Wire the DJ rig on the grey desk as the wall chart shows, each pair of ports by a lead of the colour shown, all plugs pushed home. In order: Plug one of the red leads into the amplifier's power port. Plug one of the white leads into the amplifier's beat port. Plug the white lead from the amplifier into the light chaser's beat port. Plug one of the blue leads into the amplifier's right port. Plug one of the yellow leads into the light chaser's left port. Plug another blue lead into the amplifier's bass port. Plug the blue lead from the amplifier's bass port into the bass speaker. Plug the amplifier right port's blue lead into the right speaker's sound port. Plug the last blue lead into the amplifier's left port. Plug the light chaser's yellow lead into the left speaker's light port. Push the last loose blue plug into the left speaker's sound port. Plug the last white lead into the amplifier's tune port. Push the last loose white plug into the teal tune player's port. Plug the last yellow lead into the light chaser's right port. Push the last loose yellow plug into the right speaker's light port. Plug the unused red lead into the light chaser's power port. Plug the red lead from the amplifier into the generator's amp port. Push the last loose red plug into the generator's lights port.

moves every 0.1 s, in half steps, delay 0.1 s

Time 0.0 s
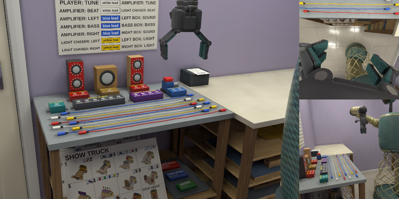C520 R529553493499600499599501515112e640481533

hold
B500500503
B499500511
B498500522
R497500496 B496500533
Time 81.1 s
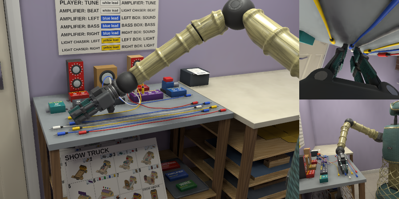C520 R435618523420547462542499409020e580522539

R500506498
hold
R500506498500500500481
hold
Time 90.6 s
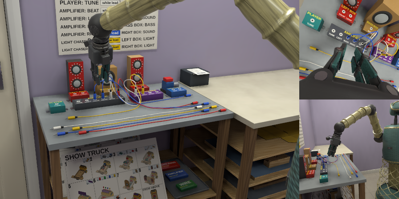C520 R455589556494594535582485555031e552494472

R579474511487478470500
R584488516487478470500
R584494518489480469500
R582498518489480469500
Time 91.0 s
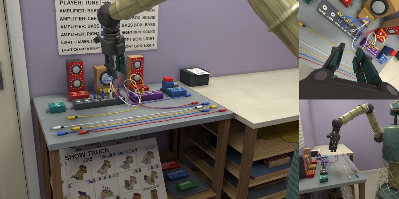C520 R472583559509596526568474569034e559488479

R582498518486480468500
R585498520486480468500
R585500520489480469500
R582498518489480469500
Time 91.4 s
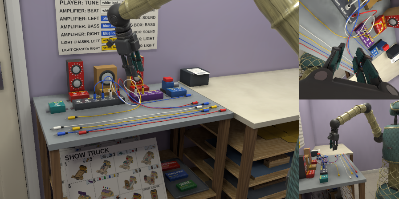C520 R490583563527594521549468581034e565485484

R582498516489480469500
R580500519489480469500
R580500519486480468500
R578500517486478468500
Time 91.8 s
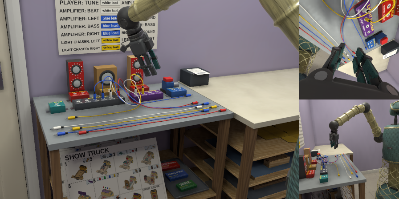C520 R508583567543588519529467590034e569483487

R578500517489478469500e515496516
R578500517489480469500
R578500517489480469500
R576502517489478469500
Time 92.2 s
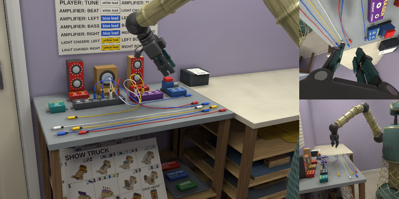C520 R524583571559579519507471596034e573482491

R578502515489478469500
R576510515489480469500
R570524516489480469500
R560544516489478469500
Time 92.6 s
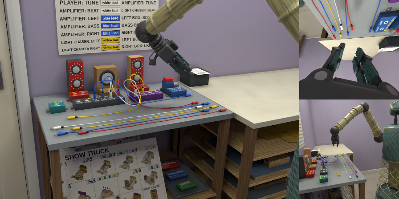C520 R541584575571566524486480597034e575481492

R551558514489478469500
R544566511489480469500e471534521
R540568509489480471500
R538566510490484477500
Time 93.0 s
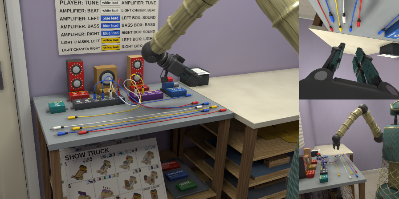C520 R552597578580552531468494594034e570486495

R532558507493490485500
R525548504497494492500
R518536501499496496500
R512524500
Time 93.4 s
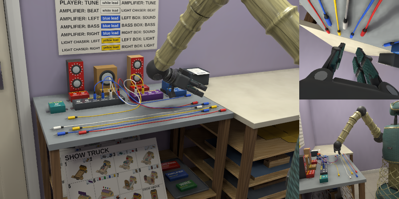C520 R558609579582545534461501592034e565493498

R506510499
hold
hold
hold
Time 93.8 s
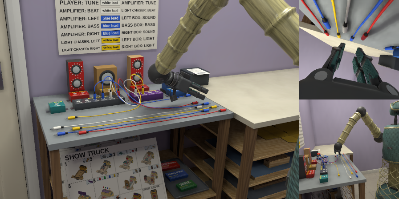C520 R559611579582545535460501592034e564494499

R511512502500500500486
R521524506
R524528508e503510518
R519524507
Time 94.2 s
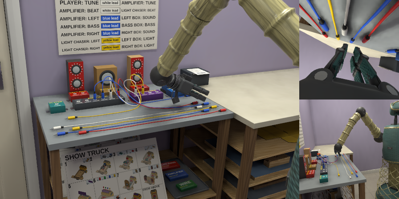C520 R562614580582544535460501592020e564495500

R513520502
R504516499
R500512500
R500508500
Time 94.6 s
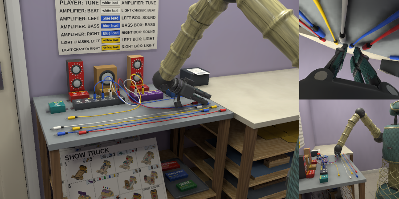C520 R564619581582544535460501592020e563497502

R502506500
R502504500
R500502500
R500502500500500500490
R498502498500500500490
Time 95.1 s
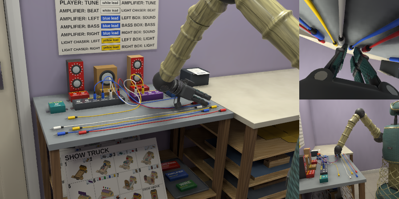C520 R565620581582544535460501592020e563498503

R498502498500500500490
R500502500500500502494
R500502500500500502494
R500502500500500500494
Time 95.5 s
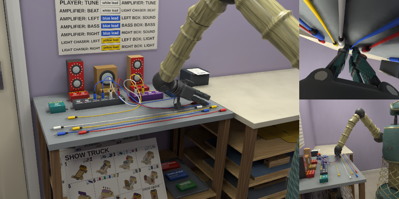C520 R564620581582545535460501592012e563498503

hold
hold
R496484499
R489464496500500502500
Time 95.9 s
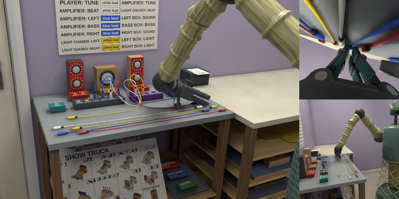C520 R564620581583544535460501592011e562498503

R483442495503506508500
R479430496508512513500e530462487
R476428502511520518500e535462490
R473432507514524522500e531468491
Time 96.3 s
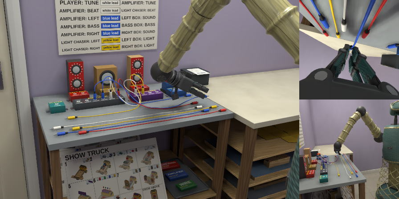C520 R561609580581548533464496593011e567492499

R470432505516524522500e529470491
R470432503516524522500
R470434505516524524500
R471436507516524524500
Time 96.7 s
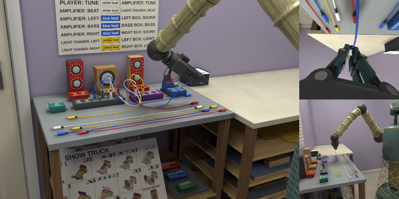C520 R555594581578558525483481597011e573485497

R463444508514524524500
R453456508514524524500
R443474510516524524500
R437488511516524524500
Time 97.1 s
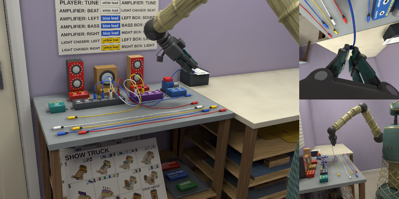C520 R546582583570569518506469595011e577482496

R435496511516522524500
R435498511516522524500
R435500509514522524500
R432500508515522526500
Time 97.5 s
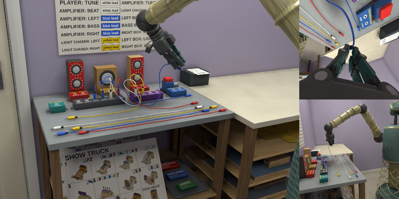C520 R532580586560578515529461588011e573485497

R433500510517524526500
R435500509516524524500
R434500507516522524500e489514506
R434500507517522526500e489512504
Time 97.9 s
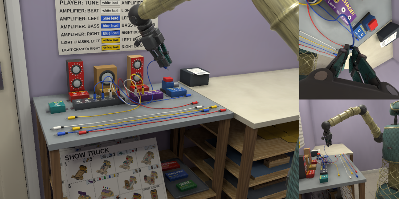C520 R518580588548586515551459576011e569489497

R435500509515524526500
R435502509515524526500
R435502509516524524500
R434502507517522526500
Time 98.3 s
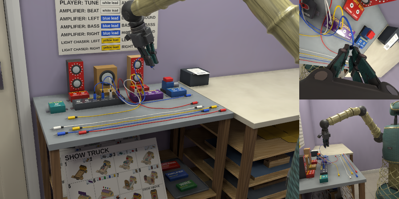C520 R503580590535592517571462560011e565492498

R434502507517522526500
R435500509517524526500
R432502508516524524500
R430504508516522524500
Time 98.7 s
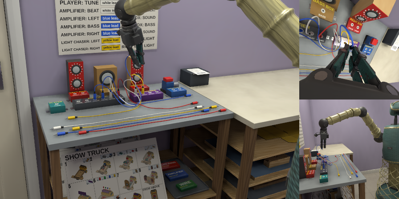C520 R489580591521595523586470541011e561496496

R430504506517522526500
R432502508517524526500
R432504508517524526500
R432510508516522524500
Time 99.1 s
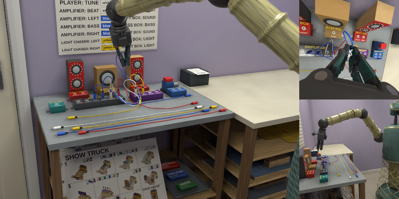C520 R474581593510594532596483522011e554502494

R442530514516520522500
R450550519516518522500
R465560520511512514500
R477560518505506507500
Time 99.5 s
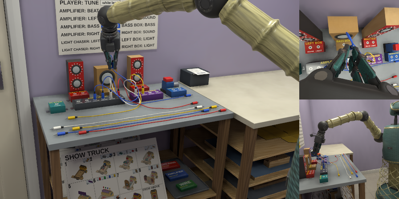C520 R461587596500591541600498504011e547509492

R484550515
R490538512
R495520505
hold
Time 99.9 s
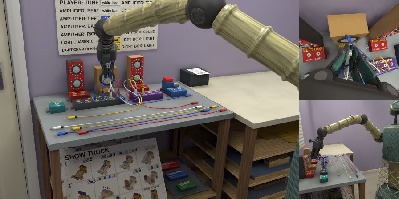C520 R457597600499590543600501501011e543517495

hold
R502498502
hold
hold
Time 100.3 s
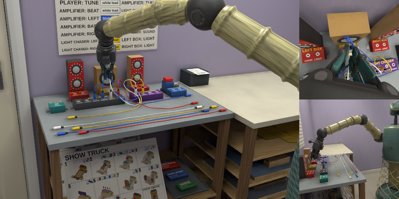C520 R457598600499590543600501502011e543518495

hold
hold
R502516500
R502532500
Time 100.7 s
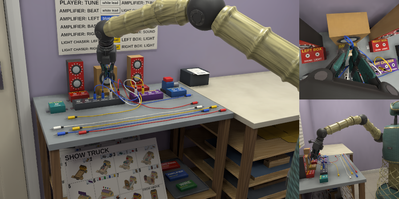C520 R457598600499590543600501502011e543518495

R502540500500500498500
R500536498
R499530496
R500522498
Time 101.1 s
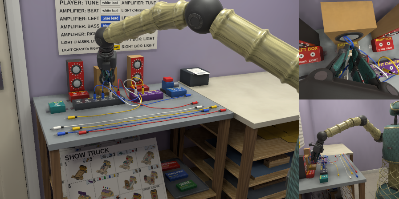C520 R457606600500590543600500502011e542521495

R500514500
R500510500
R500508498
R500508498
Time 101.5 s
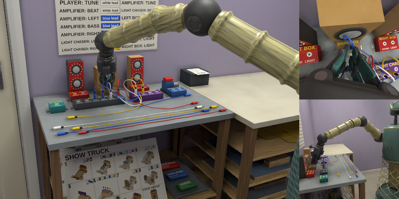C520 R457610600500590543600500502011e541522496

hold
R500504500
hold
hold
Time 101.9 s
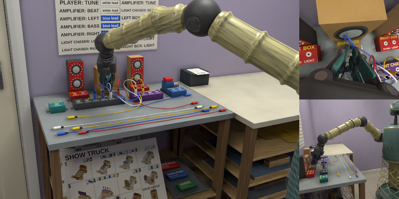C520 R457611600499590543600500502011e541523495

hold
hold
R500510500
R500518500
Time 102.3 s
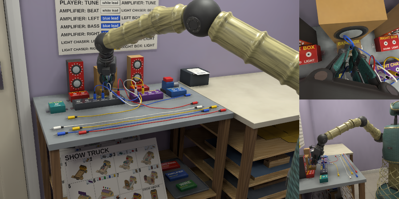C520 R457611600499590543600500502011e541523495

R500526500
R500526500
R500524500
R500522500
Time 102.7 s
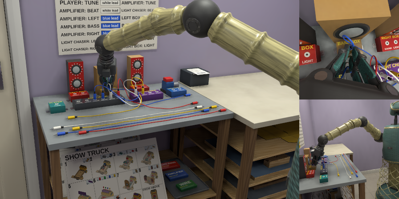C520 R457612600499590544600500502011e540524495

R500508500
R500496498
hold
hold
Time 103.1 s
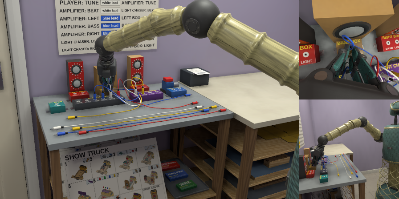C520 R457613600500590543600500502011e540524495

R500496498500500500513
hold
hold
hold
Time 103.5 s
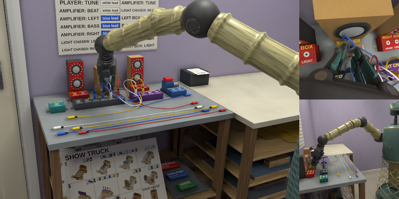C520 R457613600500590543600500501024e540524496

R501488496
R502470487
R502446475
R502428465
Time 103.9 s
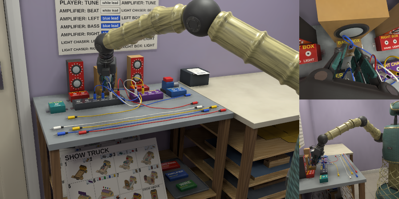C520 R457610599500590543600500502024e541522494

R505418461500494498500
R512416461499484496500
R528426473497474492512
R549446490494468491500
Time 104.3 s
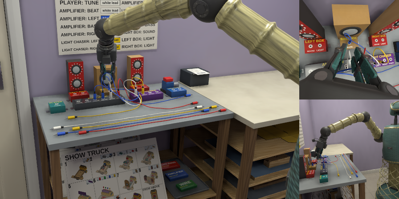C520 R458594591498590543600499507024e545509487

R564468505492464491500
R573482514492464491500
R576490515494464489500
R576494515494464489500e577454544
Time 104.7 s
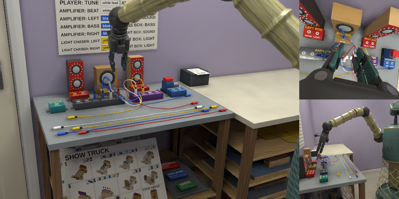C520 R471585591493592538594493533036e559494490

R576498517494464491500
R578498519492464491500
R580498519492466491500
R576498519494466491500
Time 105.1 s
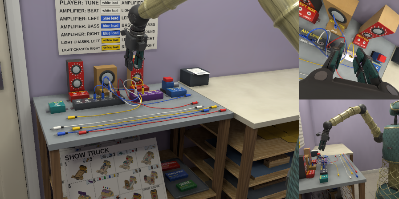C520 R487585594490594532580489559036e575485500

R574498520494464489500
R574498520494464489500
R575498522494464491500
R574496520494464491500
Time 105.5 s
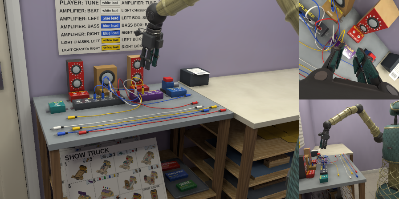C520 R504584599489596525561487578036e593481510

R572498520494466491500
R570498520494466491500
R572498520492464489500
R572498520494464489500
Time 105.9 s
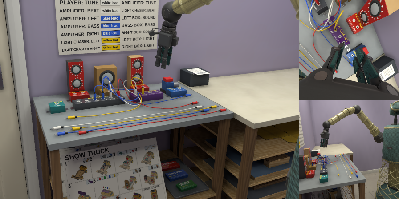C520 R520584603489598518536487592036e609480519

R571498522494464491500
R569498521494464491500
R567506521494466489500
R560514520494466489500
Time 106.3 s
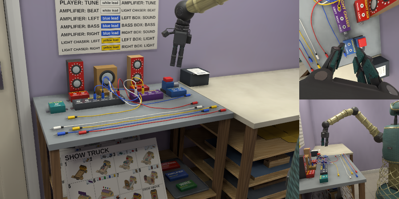C520 R536584608491599511508490599036e624482528

R556528519494464491500
R550540518494464491500e539534540
R544550517494464491500
R537554516494464491500
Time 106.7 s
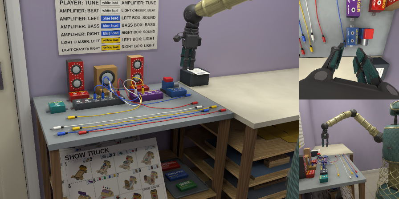C520 R548590612496600505481495598036e634488535

R530556511496470490500
R526556508497478492500
R519550505497486496500
R513540504
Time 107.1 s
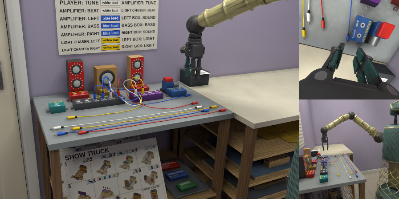C520 R555602616502600501459500591036e637495542

R508526501
R502508498
R497498496
hold
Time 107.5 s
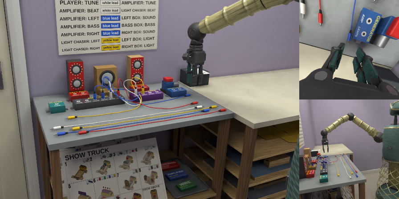C520 R557608616502600500457501590036e637498544

hold
hold
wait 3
R497516492500494500482
R496536487500488502500
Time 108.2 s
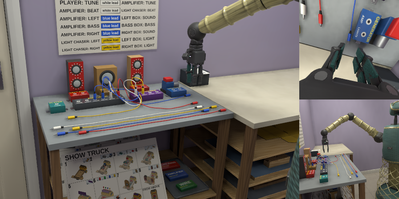C520 R557608616502600500457501590036e637497544

R497542484500488502500
R498536486500490502500
R499530492
R502528498
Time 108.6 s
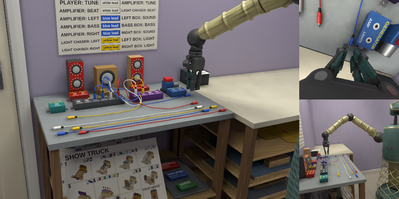C520 R556616613501600500449500586018e637500546

R502522500
R500516498e503512508
R501506492e507506505
R504500487e506496499
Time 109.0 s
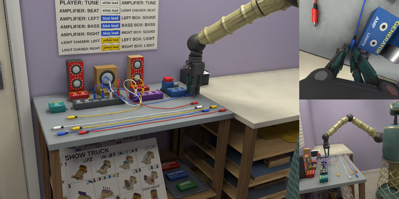C520 R556621613501600500449500586018e637502548

R505496483
R507498481503502495500
R505496481507504485500
R501492482514504473500
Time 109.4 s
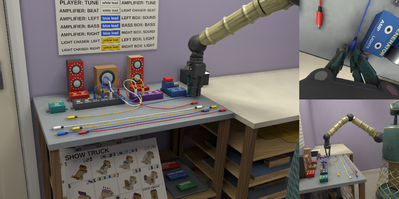C520 R558622610502600501449500586018e637500546

R497492484517504469500
R496490487517504469500
R492492491515504469500
R489496494515504469500
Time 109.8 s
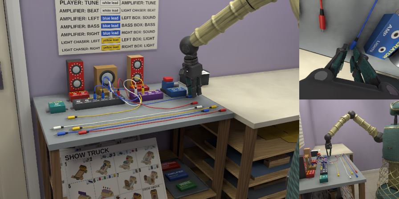C520 R558620607522597512452500588018e619493537

R487496494517504469500
R485494493517504467500
R484494491515502467500
R485496493515502469500
